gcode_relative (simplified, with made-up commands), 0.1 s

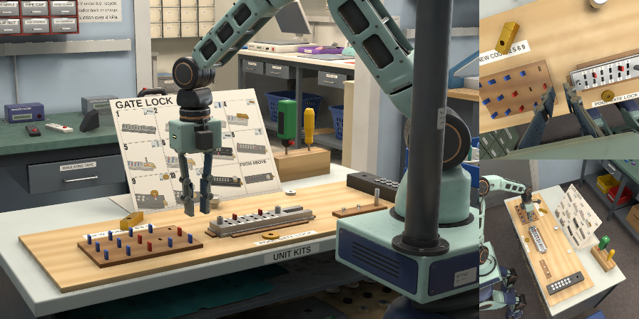R 423 281 965, -1 0 -100, 0 -100 0, 24. Base. Camera -841 912 1395, 84 -49 -23, -50 -86 0

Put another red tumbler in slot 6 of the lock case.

G91 G1 X-0.8 Y22.6 Z0.1
